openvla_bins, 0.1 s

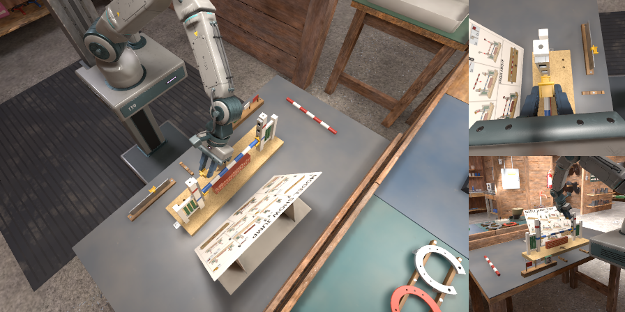R -91 47 788, -31 76 57, -75 -56 34, 25. Base. Camera 1686, -3 -49 -87

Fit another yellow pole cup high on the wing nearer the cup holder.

127 130 129 128 128 128 1 128 128 128
